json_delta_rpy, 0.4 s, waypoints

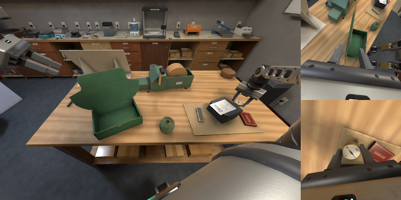R 277 -713 51, -1 0 -100, -98 -18 1, 51. L 558 142 330, 0 -69 -72, -100 0 0, 44. Base. Head -24 46. Camera 114 -34 510, 63 -28 -72, -41 -91 0

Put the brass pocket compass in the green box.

{"right": {"position": {"x": 7.4, "y": 39.4, "z": 80.0}, "rotation": {"roll": 0.0, "pitch": -0.1, "yaw": -0.3}, "grip": 0.41}, "left": {"position": {"x": -0.7, "y": 0.7, "z": 0.3}, "rotation": {"roll": 0.0, "pitch": -0.1, "yaw": 0.0}}, "head": {"pan": 0.1, "tilt": 0.0}}
